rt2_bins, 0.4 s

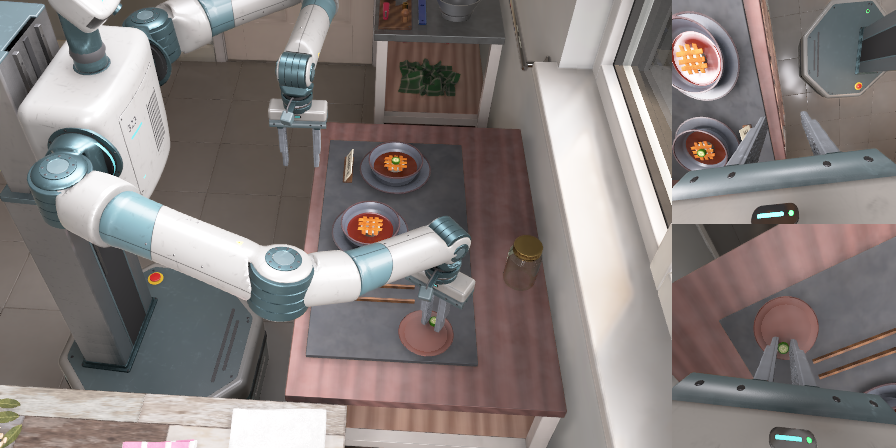R 747 -179 29, 0 -1 -100, -88 47 0, 21. L 406 184 117, 0 0 -100, -100 -8 0, 62. Base. Camera 677 -1031 1255, -10 66 -74, 99 14 -1

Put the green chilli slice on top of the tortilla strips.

0 126 130 142 130 127 128 217 128 127 127 128 128 128 131 128 128 128
